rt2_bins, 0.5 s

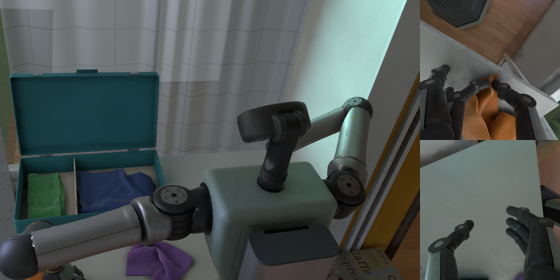R 379 -238 164, 10 -20 -97, -98 16 -14, 59, tips 0 -39 145, 23 38 147, 0 38 146, -23 38 147. L 238 525 18, 5 -8 -100, -43 90 -9, 1, tips 0 11 143, 23 -78 145, 0 -8 144, -23 -77 145. Base. Camera -670 447 1320, 76 -28 -59, -26 -96 13

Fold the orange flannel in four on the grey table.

0 128 128 128 128 128 128 133 128 128 128 128 128 128 128 128 128 128 128 128 131 128 137 130 126 125 255 128 127 127 128 128 128 128 129 127 128 128 128 128 128 128
